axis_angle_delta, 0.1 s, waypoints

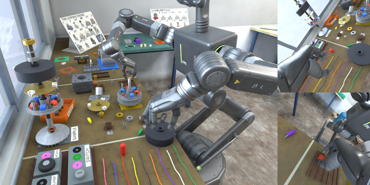R 342 -249 35, 0 0 -100, -98 17 0, 15, tips 15 26 124, 15 68 125, 7 43 74, -10 40 66, -22 39 60. L 507 368 175, 0 0 -100, -77 64 0, 34, tips 15 -22 125, 24 -71 126, 6 -71 125, -10 -41 66, -21 -39 60. Base. Camera 779 758 555, -39 -78 -50, -90 44 1

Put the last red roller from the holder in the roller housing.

right position: 0.0 0.0 -0.6; rotation: 0.35 -0.94 -0.03 0.1; gripper: 1.0; thumb: 0.0 0.4 0.0; index: 0.0 -0.4 0.0; middle: 0.0 0.0 0.0; ring: 0.0 0.0 0.0; little: 0.0 0.0 0.0
left position: 0.0 -0.1 0.0; rotation: -0.01 -0.09 1.00 0.4; gripper: 3.4; thumb: 0.0 0.0 0.0; index: 0.0 0.1 0.0; middle: 0.0 0.0 0.0; ring: 0.0 0.0 -0.1; little: 0.0 0.0 0.0
base: 0.1 0.0 0.0
